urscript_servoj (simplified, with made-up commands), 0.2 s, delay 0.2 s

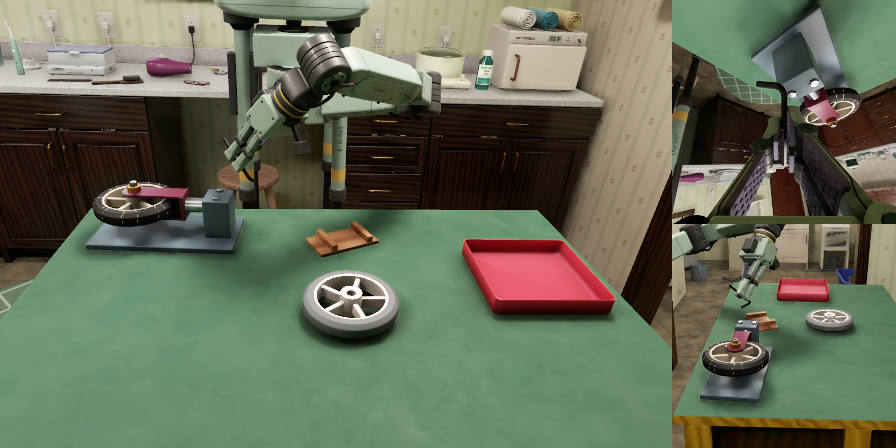R joints -55 103 72 98 35 89 -100, 633 -110 163, -32 -59 -74, 77 -62 16, 5. Torso joints 592. Base. Camera 1481 -32 486, -87 11 -48, 10 99 4
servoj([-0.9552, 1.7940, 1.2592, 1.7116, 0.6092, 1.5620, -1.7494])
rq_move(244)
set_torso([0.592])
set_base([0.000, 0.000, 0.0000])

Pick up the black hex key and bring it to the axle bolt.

servoj([-0.8822, 1.6415, 1.1427, 1.8907, 0.7376, 1.3206, -1.4578])
rq_move(254)
set_base([0.000, 0.000, -0.0001])
